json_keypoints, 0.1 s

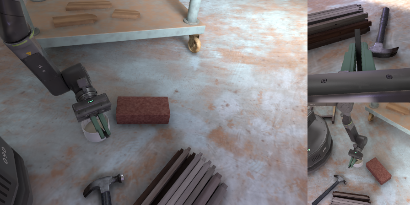R -17 -512 134, -94 0 -33, 0 100 0, 9. Camera -356 -434 627, 55 -41 -73, -55 -84 6
{"arm": {"points": [96.7, -512.1, 173.1, -16.7, -525.9, 133.6, -16.6, -497.3, 133.7]}}

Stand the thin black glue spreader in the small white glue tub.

{"arm": {"points": [100.4, -511.6, 160.4, -12.8, -524.4, 120.6, -12.8, -498.0, 120.7]}}
